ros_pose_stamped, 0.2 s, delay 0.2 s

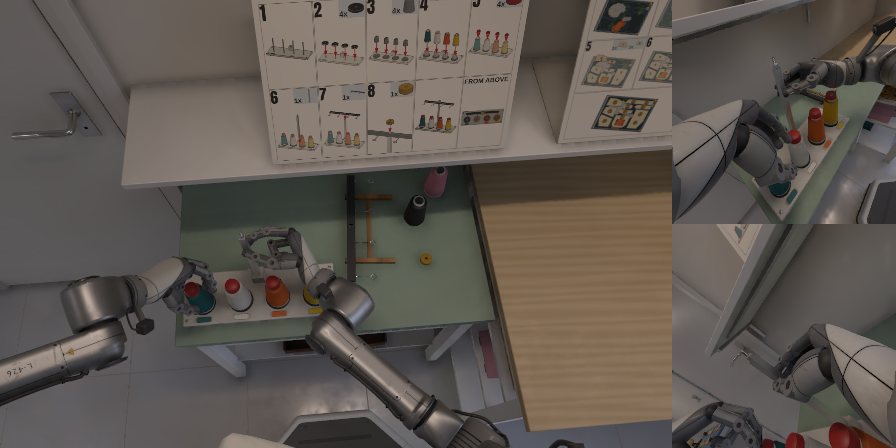R 541 138 934, 14 99 -4, 99 -14 2, 7, tips 17 39 134, 25 62 136, 7 62 136, -11 47 60. L 455 242 904, -17 -30 -94, -87 50 0, 33, tips 14 -26 134, 26 -75 135, 6 -75 135, -11 -43 71. Base. Camera 151 -5 1884, 41 -3 -91, -8 -100 0
right_pose: {position: {x: 0.5413, y: 0.1385, z: 0.9344}, orientation: {x: -0.539, y: -0.481, z: -0.527, w: 0.448}}
right_gripper: {position: 0.0069}
right_thumb: {thumb_x: 0.0166, thumb_y: 0.0390, thumb_z: 0.1342}
right_index: {index_x: 0.0253, index_y: 0.0622, index_z: 0.1357}
right_middle: {middle_x: 0.0068, middle_y: 0.0620, middle_z: 0.1360}
right_ring: {ring_x: -0.0109, ring_y: 0.0469, ring_z: 0.0603}
left_pose: {position: {x: 0.4548, y: 0.2417, z: 0.9037}, orientation: {x: 0.492, y: -0.853, z: 0.089, w: 0.150}}
left_gripper: {position: 0.0330}
left_thumb: {thumb_x: 0.0145, thumb_y: -0.0257, thumb_z: 0.1345}
left_index: {index_x: 0.0259, index_y: -0.0746, index_z: 0.1353}
left_middle: {middle_x: 0.0063, middle_y: -0.0753, middle_z: 0.1353}
left_ring: {ring_x: -0.0106, ring_y: -0.0434, ring_z: 0.0714}
base: {forward: 0.0000, left: 0.0000, turn_left: 0.000}

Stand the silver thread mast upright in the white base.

right_pose: {position: {x: 0.5409, y: 0.1387, z: 0.9232}, orientation: {x: -0.540, y: -0.480, z: -0.527, w: 0.447}}
right_gripper: {position: 0.0077}
right_thumb: {thumb_x: 0.0166, thumb_y: 0.0376, thumb_z: 0.1344}
right_index: {index_x: 0.0255, index_y: 0.0632, index_z: 0.1356}
right_middle: {middle_x: 0.0069, middle_y: 0.0630, middle_z: 0.1360}
right_ring: {ring_x: -0.0109, ring_y: 0.0462, ring_z: 0.0604}
left_gripper: {position: 0.0329}
left_thumb: {thumb_x: 0.0143, thumb_y: -0.0261, thumb_z: 0.1336}
left_middle: {middle_x: 0.0063, middle_y: -0.0748, middle_z: 0.1352}
left_ring: {ring_x: -0.0106, ring_y: -0.0434, ring_z: 0.0715}
